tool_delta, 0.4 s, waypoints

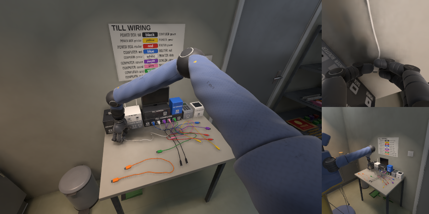R -275 685 665, -8 99 13, -36 10 -93, 5, tips 0 -16 159, 15 5 157, -15 20 163. Base. Head -17 32. Camera 1498, 0 54 84, 100 0 0

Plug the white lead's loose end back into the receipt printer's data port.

R500499500500500500517t500492500i500516502m500503498 B500500500
